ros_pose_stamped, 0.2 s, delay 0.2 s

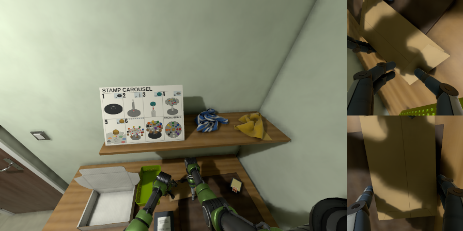R 500 -191 27, 1 0 -100, 100 1 1, 126, tips 0 -74 146, 12 73 147, -12 73 147. L 510 -52 41, 31 -46 -83, -47 69 -56, 38, tips 0 28 145, 12 -28 147, -12 -28 147. Base. Camera 122 -12 999, 80 -10 -58, -13 -99 0
right_pose: {position: {x: 0.5000, y: -0.1915, z: 0.0271}, orientation: {x: 0.702, y: 0.712, z: 0.004, w: 0.002}}
right_gripper: {position: 0.1261}
right_thumb: {thumb_x: 0.0000, thumb_y: -0.0743, thumb_z: 0.1457}
right_index: {index_x: 0.0115, index_y: 0.0730, index_z: 0.1468}
right_middle: {middle_x: -0.0115, middle_y: 0.0730, middle_z: 0.1467}
left_pose: {position: {x: 0.5097, y: -0.0523, z: 0.0409}, orientation: {x: -0.283, y: 0.914, z: -0.278, w: 0.085}}
left_gripper: {position: 0.0382}
left_thumb: {thumb_x: 0.0000, thumb_y: 0.0278, thumb_z: 0.1449}
left_index: {index_x: 0.0115, index_y: -0.0275, index_z: 0.1465}
left_middle: {middle_x: -0.0115, middle_y: -0.0275, middle_z: 0.1465}
base: {forward: 0.0000, left: 0.0000, turn_left: 0.000}

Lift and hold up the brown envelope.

right_pose: {position: {x: 0.5001, y: -0.1914, z: 0.0270}, orientation: {x: 0.702, y: 0.712, z: 0.005, w: 0.002}}
right_thumb: {thumb_x: 0.0000, thumb_y: -0.0741, thumb_z: 0.1459}
right_index: {index_x: 0.0115, index_y: 0.0736, index_z: 0.1470}
right_middle: {middle_x: -0.0115, middle_y: 0.0732, middle_z: 0.1468}
left_pose: {position: {x: 0.5097, y: -0.0522, z: 0.0347}, orientation: {x: -0.283, y: 0.914, z: -0.277, w: 0.085}}
left_gripper: {position: 0.0429}
left_thumb: {thumb_x: 0.0000, thumb_y: 0.0310, thumb_z: 0.1459}
left_index: {index_x: 0.0115, index_y: -0.0287, index_z: 0.1470}
left_middle: {middle_x: -0.0115, middle_y: -0.0287, middle_z: 0.1470}
base: {forward: -0.0001, left: 0.0000, turn_left: 0.000}
